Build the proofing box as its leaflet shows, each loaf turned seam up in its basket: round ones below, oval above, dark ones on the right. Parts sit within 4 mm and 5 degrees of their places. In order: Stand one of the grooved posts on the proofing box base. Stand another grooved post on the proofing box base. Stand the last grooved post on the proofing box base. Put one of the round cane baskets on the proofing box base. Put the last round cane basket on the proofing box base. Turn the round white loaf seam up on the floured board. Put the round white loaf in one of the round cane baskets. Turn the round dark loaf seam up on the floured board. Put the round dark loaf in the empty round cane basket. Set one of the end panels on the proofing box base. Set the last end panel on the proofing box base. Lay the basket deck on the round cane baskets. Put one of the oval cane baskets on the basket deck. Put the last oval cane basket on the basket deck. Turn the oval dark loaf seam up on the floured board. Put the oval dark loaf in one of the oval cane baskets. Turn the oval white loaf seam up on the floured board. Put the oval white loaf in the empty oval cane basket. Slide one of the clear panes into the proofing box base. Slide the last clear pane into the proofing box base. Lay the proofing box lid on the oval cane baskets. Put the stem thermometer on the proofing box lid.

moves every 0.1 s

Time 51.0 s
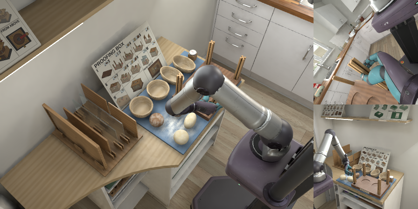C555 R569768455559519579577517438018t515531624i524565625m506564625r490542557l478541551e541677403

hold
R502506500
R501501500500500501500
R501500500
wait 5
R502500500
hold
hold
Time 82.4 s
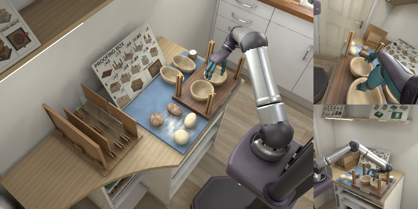C555 R571780495489592463417471452082t514498624i524595626m507596626r490540565l478539560e592692460

R457503445496502493500
R457505445496502493500
R457506445496502492500e472477476
R456506445495502492500
R456506445494502491500
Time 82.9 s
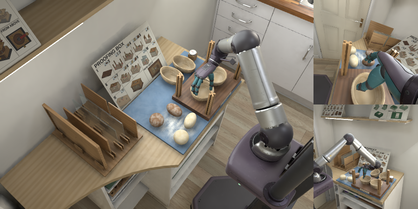C555 R554782472499591458413478456082t514498624i524595626m507596626r490540565l478539560e580680449

R457505445494502490500
R457505445493502489500
R458506445492502489500
R459508445492502488500
R460510444492502488500
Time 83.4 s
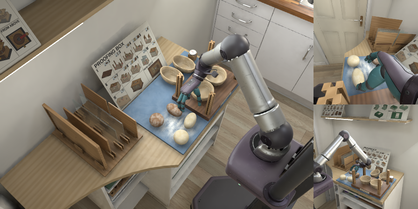C555 R537785449512585449409489460082t514498624i524595626m507596626r490540565l478539560e567676439

R462512444492502488500e473501481
R466514447492502488500e475505484
R471516452493502489500
R480517462495501492500
R488516474497501495500
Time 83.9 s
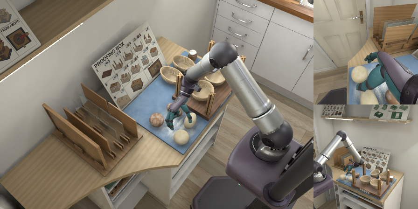C555 R525791429523577441407499463082t514498624i524595626m507596626r490540565l478539560e557678432

R495511485
hold
hold
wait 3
R502500501
hold
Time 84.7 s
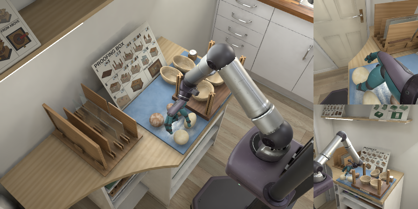C555 R524793426524576440407500463082t514498624i524595626m507596626r490540565l478539560e555679431

R502500502
R502500501
hold
hold
hold
R502508496
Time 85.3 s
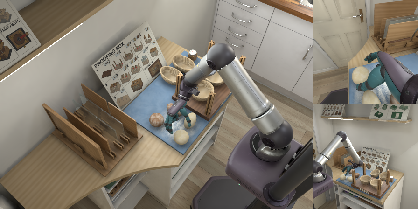C555 R525794427524576440407500463082t514498624i524595626m507596626r490540565l478539560e555680432

R504516493
R505523490
R505526489
R505524490
R504521491
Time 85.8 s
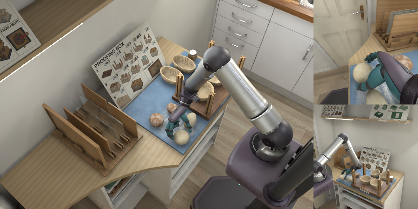C555 R526803423524576440407500463082t514498624i524595626m507596626r490540565l478539560e553685434

R503514494
hold
hold
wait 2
Rt501512500i500489500m500489500
hold
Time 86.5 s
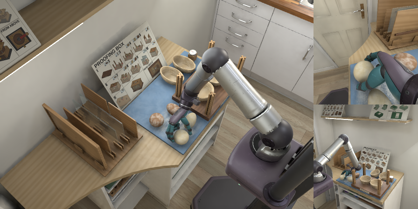C555 R526806422524576440407500463082t514498624i524595626m507595626r490540565l478539560e552687435

Rt500511500i500489500m500489500
Rt500501500i500501500m500500499
Rt500506500i499500500m500499499r500501499l500500499
Rt501511500i499498500m499497499r500500497l501500497
Rt500512500i500495500m499495499
Rt500512500i500493500m500493500r500500497l501501497
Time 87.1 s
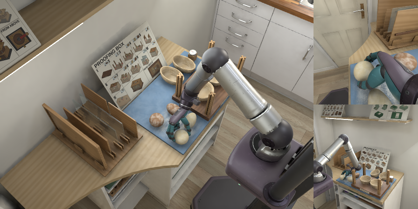C555 R527806422524576440407500463067t515506624i523588625m506588625r490540563l479539557e552687435

R500493500501500501500i500493500m500493500r500500497l501501497
R499483501503500502500t500512500
R495473502510500505500r500500497l500500498
R488467505519501509500l500500498
R482467506527502513500
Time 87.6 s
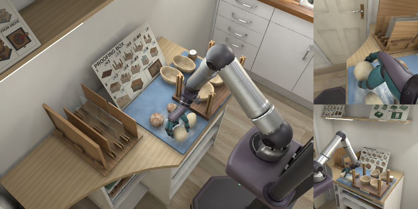C555 R524799423520583447407499464064t514508625i523587625m506587625r490540559l479540554e554679430

R479472506532503515500t502511500m500494499r500501498l500501498
R478479505535503517500i500494500
R477486505536503517500
R479491504535503516500t501511499i500494500m500494499r499501499l500501499
R481495503533503515500
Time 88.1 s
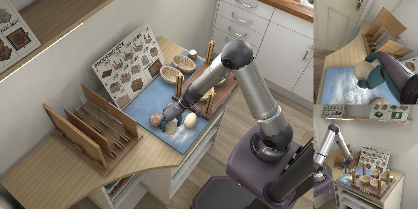C555 R512792427493600496406492466061t515509625i524586626m506585625r490541557l478541551e563662417

R483499501532503513500
R485501499532504512500i499494500r500502499e477499462
R485502497532504511500e462506448
R486502495534505511500t499512500i499492500m500493500e454514436
R486502494536506510500e452522430
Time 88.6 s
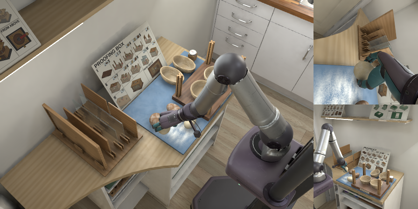C555 R505792427477589539406490467059t515510625i523584626m506584625r490543556l478542551e555662402

R489503491538508509500e452531421
R493503488540509507500e456540413
R499505488541510506500
R506507491541510506500
R515510497541510505500
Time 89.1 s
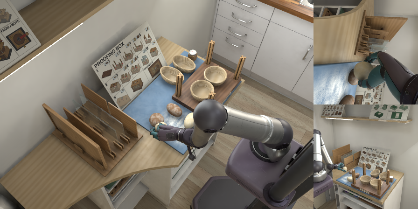C555 R503794425478554581403496476058t515510625i523584626m506583625r490543556l478542551e539677369

R523513503541510505500
R529517508539509504500
R532520511536509504500
R527522510528507503500
R519522506517504502500
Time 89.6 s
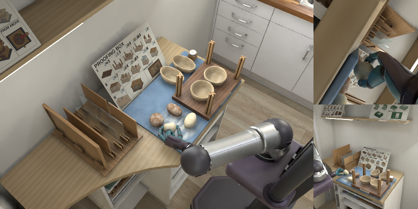C555 R514800429487509599401500487057t515511625i524583626m506582625r490543556l478542551e530711348

R510517503509502501500
R505510501
hold
R501501500500500500500
hold
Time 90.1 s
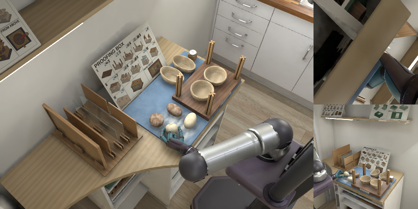C555 R515803429488503599401500488057t515511625i523583626m506582625r490543556l478542551e529720347

R501499500
Rt500507499i500497499m500498499
Rt500502500i500499500m500499500
Rt500498500i500502500m500502500
Rt500496500i500504500m500504500
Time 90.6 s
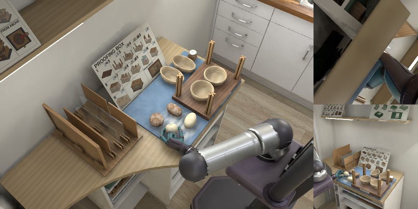C555 R515803429488504599401500488060t515509625i524585626m506584625r490543556l478542551e529720347

Rt500493500i500507500m500509500r500499501l500500501
Rt500488500i500512500m500511500r500498504l501498503
Rt500491500i500508500l501497504
Rr500499506l501498505
R501498499l500499504
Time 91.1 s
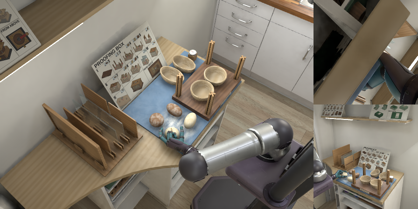C555 R515803429488504599401500488083t514498625i524596626m506595625r490541561l479539556e529720347

R502491495r500500502l500500503
R502483490r500500502
R503476485r500500502l500500502
R503473483
R503475484r500500502
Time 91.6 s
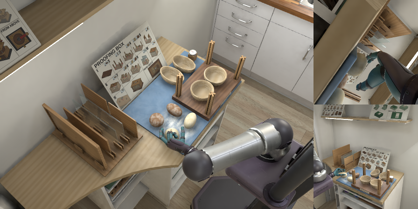C555 R515797425488504599401500488083t514498625i524596626m506595625r490541565l478539559e531712344

R502480488
R502488493r500499501
hold
hold
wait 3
Rt500499500i498502500m499491499
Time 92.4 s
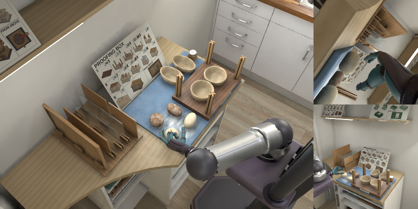C555 R516792422488504599401500488083t514498625i524596626m506595625r490540566l478539559e533706343

Rt501496499i496505499m498472489
Rt501492499i493508499m499454469
Rt500491498i493508498m501460456
Rt500494499m502478462
hold
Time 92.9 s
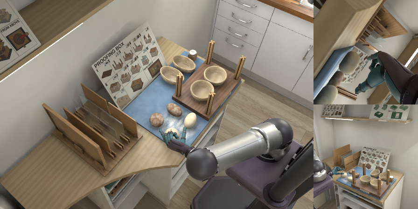C555 R516792422488504599401500488071t515488623i516604624m506544582r490540566l478539559e533706343

hold
Rm500500498
R500498501498500500500t500507502i500495501
R496496503493501500500i500495501
R491493507487502500500t500506501i500496500
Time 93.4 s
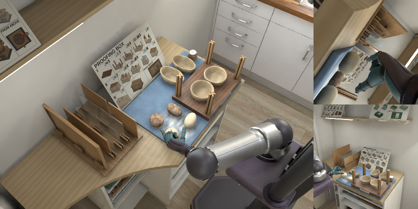C555 R515792422488506599401500488062t515493624i515596626m506543575r490540566l478539559e534704343

R485490511479502500500t500504500i500501499
R482489514472503500500t500503500
R483488515467504500500
R486488514465504500500t500501500i500504498
R491489512464504500500i500504498
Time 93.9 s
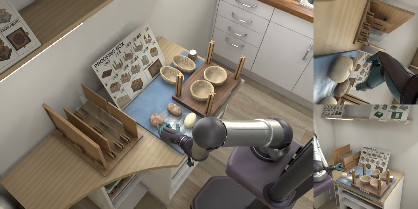C555 R508789426493542590400497494056t515497625i515593627m506543575r490540566l478539559e539680360

R496490510463504500500t500501500i500506498
R499491507463505500500t500500499i500508498
R502491504463505500500i500504498
R506492500464505500500i500502499
R509494498464505500500
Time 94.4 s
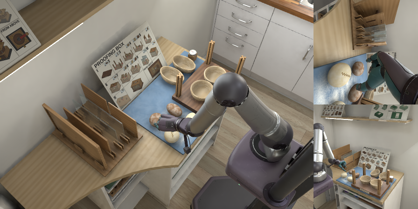C555 R507788428498579561400497501057t515498624i515596627m506543575r490540566l478539559e554660384

R513498496464505499500t500500501
R515503496464505499500i500504498e542489568
R517507496466505499500t500502501i500508498e539499571
R517512496470505499500t500507500i500503499m500500499r500500499l501500499e535508570
R514515497477504499500t500511501i500497501m500500497r500500497l501500497e524514561
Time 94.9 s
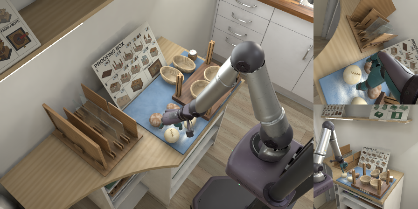C555 R513790424504599513400503509055t515500625i515596627m506543574r490540566l479539559e569656411

R509516498485502499500t500498500i500505499m500500499r500500499l501500500e513516546
R505511498492501500500i500504498m500500501r500500501l500500501
Rt500493499
Rt500497499
Rt500504500i500497501m500500499
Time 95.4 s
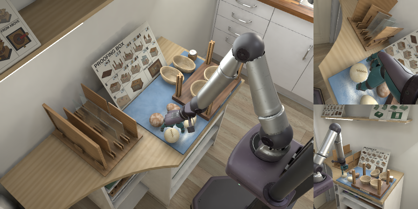C555 R516795423505600499401505511057t515498625i515597625m506543574r490540566l479539559e572659422

R501500500t500499500i500499500m499500500
Rt500499500
Rm500500501
hold
hold
R501507500
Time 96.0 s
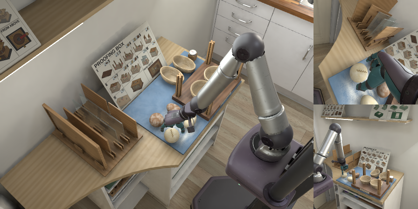C555 R515795423505600499401505511056t515498625i515596625m506543574r490540566l479539559e572660422

R501514500500499500500
R501521499
R500523499
R500521499500499500500
R501518500
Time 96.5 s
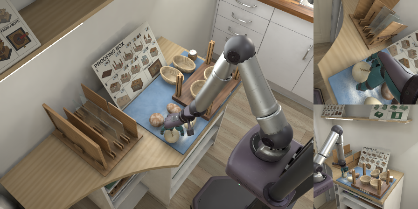C555 R515802423505600499401505510056t515498625i515596625m506543574r490540566l479539559e566665425

R502512500
R502506500
hold
hold
Rt500505500i500494500
Rt500511500i500488500
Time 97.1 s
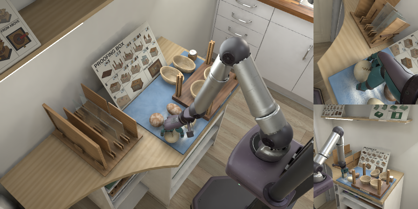C555 R515806423505600499401505509055t515499625i515594625m506543574r490540566l479539559e564668426

Rt500511500i500488500
Rt500506500i500501500
Rt500503500i500496500m500500499
Rt500507500i500491500m500500497r500501498l500501498
Rt500510500i500487500r500500497l501500497
Rm500500497l501500497
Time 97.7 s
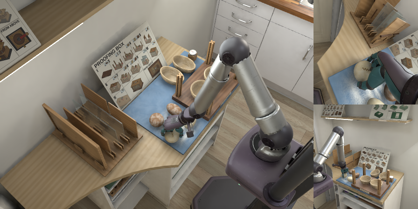C555 R515806423505600499401506509046t515505624i515588625m506543572r490540563l479539557e563668426

R502497500t500513500i501487500m500500497r500500497l501501498
R503489502501500501500m500500497r500500497l500500498
R505479506502499503500m500500497l500500498
R511469517506496506500m500500497r500500497l500500498
R519464530511493510500
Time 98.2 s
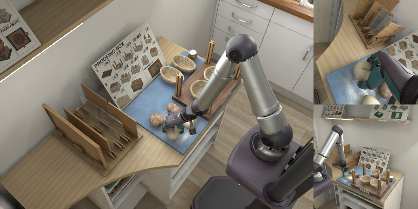C555 R517799427501600503400501507043t515507625i515586626m506544567r490540559l479540554e568664426

R526463542513489513500m500500497r500501497l500501498
R530465548512487514500
R530469548509485512500
R529472547506484510500t501510500m500501498r499501499l500501499e565499520
R529476546503483507500t501512499i500488499l500501499e547498510
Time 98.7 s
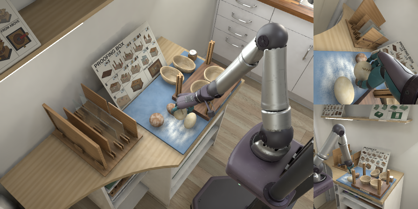C555 R526786446482597515402484487041t515508625i516585626m506544564r490541557l478541552e593659433

R533478545501482504500e527497501
R537481544499481499500r500501499
R542484545497480494500
R546488547496480489500
R548496550496482485500
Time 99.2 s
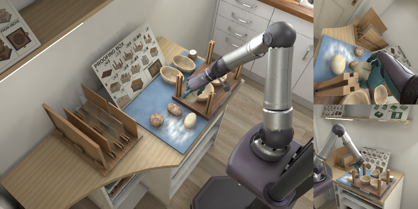C555 R539779464480598509408485464039t515509624i515583625m506545563r490542556l478542551e599658433

R546504551496483482500
R541512549496485482500
R534517544497487484500e485528528
R524520532498491488500e489526525
R515519520499494492500
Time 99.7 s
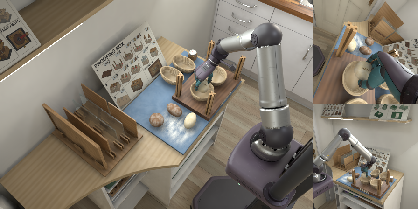C555 R556785484502600502416503446039t515510624i515583625m506545563r490542556l478542551e594667442

R507513509500497496500
hold
hold
hold
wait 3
R500499498
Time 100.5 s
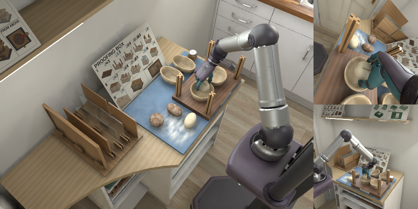C555 R557787486505600502417505444038t515510624i515583625m506545563r490542556l478542551e592670445

R499498498
hold
hold
hold
R501500499t499509500i501490500r500501499
R500507498502499500500
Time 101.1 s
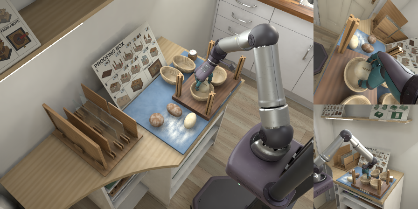C555 R557787485505600502417505444038t515510624i515583625m506545563r490542556l478542551e592670445

R500515498503498500500
R500522497503498500500
R500524498
R500521498
R500517499
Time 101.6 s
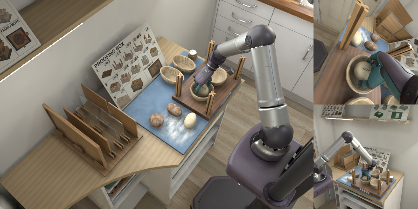C555 R557795485505600505418507443038t514510624i515582626m506545563r490543556l478542551e591673448

R500510499t502510499
hold
hold
R501499499
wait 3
Rt500507500i500493500
Rt500502500i500498500
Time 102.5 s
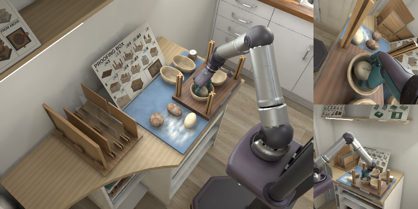C555 R557798485504600506418507443038t515511624i515583626m506545563r490543556l478542551e591675449

R500498499t500499500i500501500
R500497499t500497500i500503500
Rt500495500i500505500
R501497499t500493500i500507500m500499505r500498504l500499501
Rt500495500i500507499m500500506l501498505
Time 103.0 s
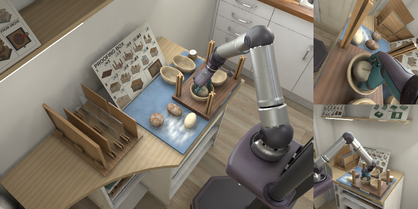C555 R557797485504600506418507443046t515505624i515588626m506544564r490542556l478541551e591675449

R501497499i500506499m500500506r500498507l500499504
R500490499i500505499m500500506l500499503
R500482499m500499505r500500504l500500502e504490493
R500475499r500500502
R500472499i500501500r500500502l500500502
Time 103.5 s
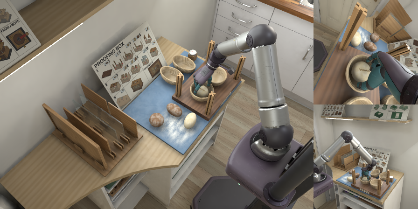C555 R556793485504600506418507443051t515503624i515594625m506543573r490541564l478540557e592672447

R501473499i500497500m500500501r500500502
R501477499l500500502
R501485499i500497500
Rl501500501
hold
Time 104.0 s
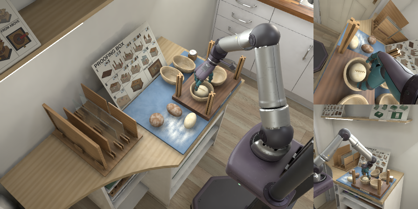C555 R557785485504600506418507443049t515503624i515591625m506543574r490541566l479540559e592667443

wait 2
Ri500501501m500500501
Rt500497501i502504501m499501512
Rt500491500i505508500m499513533
Rt500488499i506509500m499544547
Rt500489498i506508499m501558537
